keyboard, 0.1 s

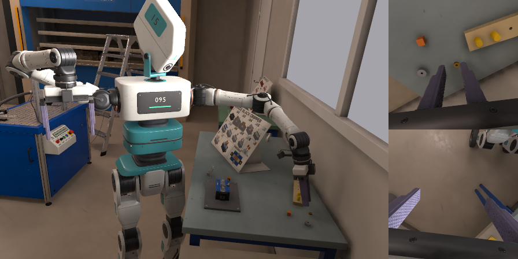R -409 354 887, 0 100 0, 90 0 43, 128. L 494 621 949, 24 96 -14, 53 0 85, 30. Base. Camera 678, 2 33 94, 100 -6 0

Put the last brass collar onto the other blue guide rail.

L> d8 f6 s2 e1
